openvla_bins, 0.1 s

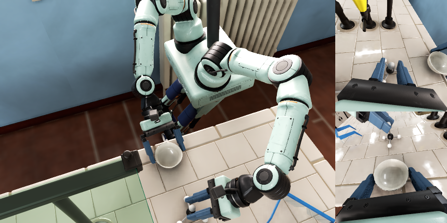R -1 133 847, 34 94 4, -91 34 -25, 94. L 66 259 708, -75 45 48, -7 -79 61, 34. Camera 797, 1 -57 -82

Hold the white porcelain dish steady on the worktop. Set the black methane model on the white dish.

128 128 128 128 128 128 255 128 128 128 128 128 128 78
